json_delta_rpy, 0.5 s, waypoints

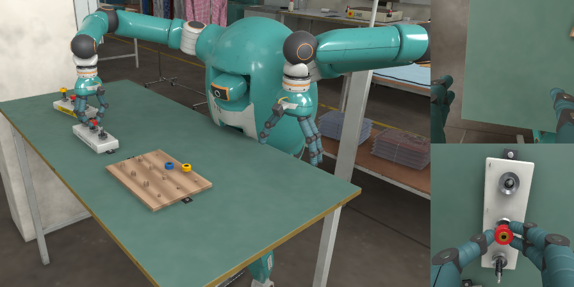R 494 -273 70, 0 0 -100, 100 2 0, 16, tips 0 -17 145, 12 16 146, -12 16 146. L 352 361 139, 0 0 -100, 0 -100 0, 126, tips 0 75 145, 12 -74 147, -12 -74 147. Camera 1068 763 531, -67 -60 -43, -67 74 2

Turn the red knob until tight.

{"right": {"position": {"x": 0.8, "y": 2.4, "z": 0.3}, "rotation": {"roll": 0.1, "pitch": 0.3, "yaw": -63.6}, "grip": 0.01, "thumb": {"thumb_x": 0.0, "thumb_y": 9.2, "thumb_z": -3.2}, "index": {"index_x": 0.0, "index_y": -7.0, "index_z": -2.1}, "middle": {"middle_x": 0.0, "middle_y": -7.0, "middle_z": -2.1}}, "left": {"position": {"x": -0.1, "y": 0.1, "z": -0.2}}}
